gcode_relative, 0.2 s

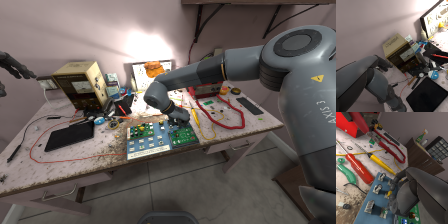R 498 -57 36, 1 0 -100, 8 -100 0, 0, tips 17 34 107, 25 57 109, 6 44 65, -13 42 57. L 468 500 283, -1 0 -100, -98 -20 1, 96, tips 17 13 122, 29 -106 123, 6 -107 125, -18 -107 121. Base. Head 0 43. Camera 133 0 464, 73 0 -68, 0 -100 0

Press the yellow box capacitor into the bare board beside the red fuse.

T1 G91 G1 X-10.2 Y0.2 Z10.6 A0.0 B0.0 C0.0 S0.0
